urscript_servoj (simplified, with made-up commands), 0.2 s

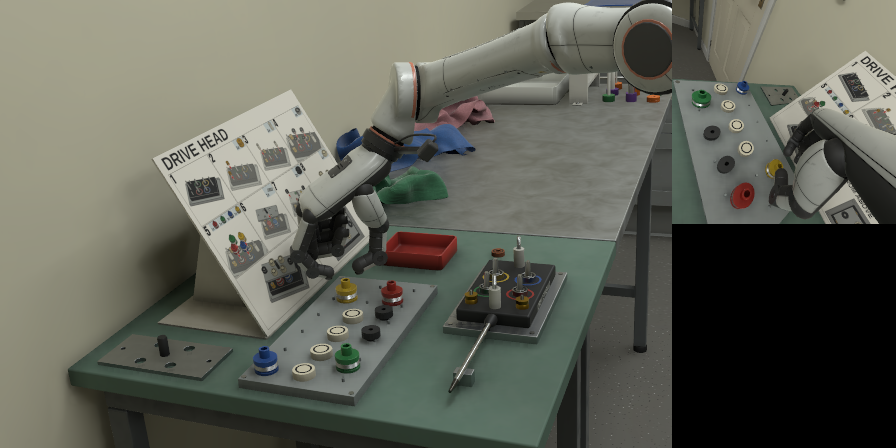R joints 42 30 79 20 66 -95, 635 -352 51, -1 0 -100, 95 30 -1, 12, tips 24 43 155, 24 91 156, 9 61 105, -14 57 94, -31 56 84. Torso joints 357. Base. Camera 444 875 599, 15 -93 -35, -99 -12 -9
servoj([0.7339, 0.5306, 1.3764, 0.3429, 1.1589, -1.6609])
rq_move(232)
set_thumb([0.024, 0.043, 0.155])
set_index([0.024, 0.091, 0.156])
set_middle([0.009, 0.061, 0.105])
set_ring([-0.014, 0.057, 0.094])
set_little([-0.031, 0.056, 0.084])
set_torso([0.357])
set_base([0.000, 0.000, 0.0000])

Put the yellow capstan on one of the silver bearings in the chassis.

servoj([0.7358, 0.5261, 1.3856, 0.3560, 1.1487, -1.6685])
set_middle([0.009, 0.062, 0.104])
set_little([-0.030, 0.056, 0.084])
